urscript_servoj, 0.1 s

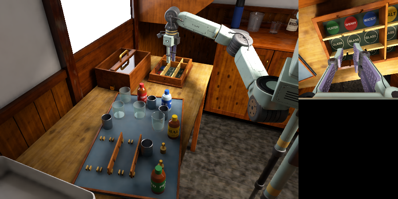R joints 60 107 -79 71 -77 105 15, 773 -225 126, 1 -1 -100, -1 -100 1, 24. Torso joints 584. Base. Camera 251 775 665, 45 -67 -59, -83 -55 -1
servoj([1.0388, 1.8730, -1.3781, 1.2317, -1.3501, 1.8410, 0.2600])
rq_move(204)
set_torso([0.584])
set_base([0.000, 0.000, 0.0000])

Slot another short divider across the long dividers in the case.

servoj([1.0292, 1.8910, -1.3593, 1.3551, -1.2952, 1.8347, 0.5000])
rq_move(203)
